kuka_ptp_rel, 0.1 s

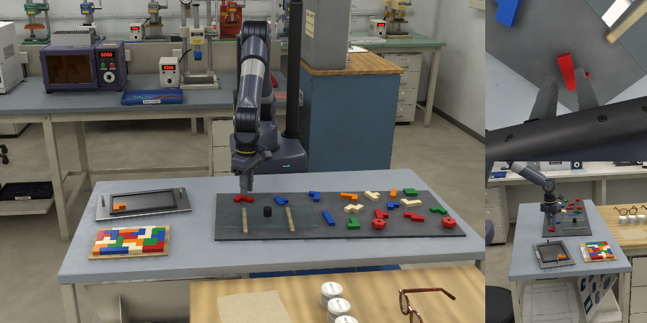R joints 12 41 81 0 58 -67, 532 -105 47, 0 0 -100, 82 -57 0, 24. Torso joints 424. Base. Camera 1923 -259 716, -92 9 -38, 10 99 0

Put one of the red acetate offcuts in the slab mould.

PTP_REL {A1 0.01, A2 0.47, A3 -0.15, A4 0.00, A5 -0.31, A6 -0.01}
